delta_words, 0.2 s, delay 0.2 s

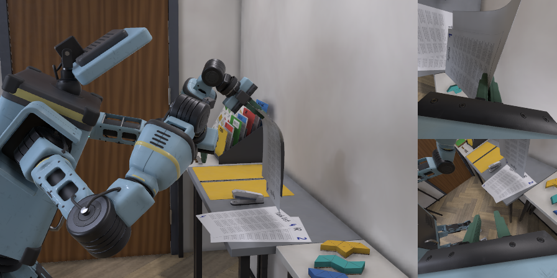R -30 312 1231, 5 65 76, 97 14 -18, 30. L 173 262 1592, 75 65 12, 64 -76 9, 2. Base. Camera 641, 0 21 98, 100 -1 0

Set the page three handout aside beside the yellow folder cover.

R right 0 L away 1 open 1 B500511500
